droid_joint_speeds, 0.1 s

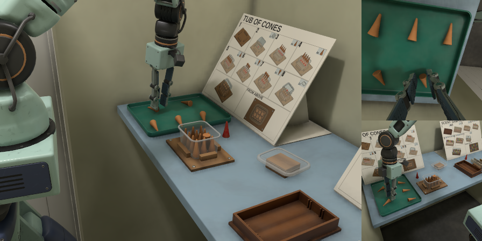R joints -16 47 34 99 -22 40 -60, 399 375 45, -8 15 -99, -89 -46 0, 26. Torso joints 345. Camera 128 -667 476, 28 86 -42, 95 -31 0

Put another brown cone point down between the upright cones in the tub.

[-0.02, 0.07, -0.04, 0.01, -0.04, -0.08, 0.01, 0.81, 0.000]
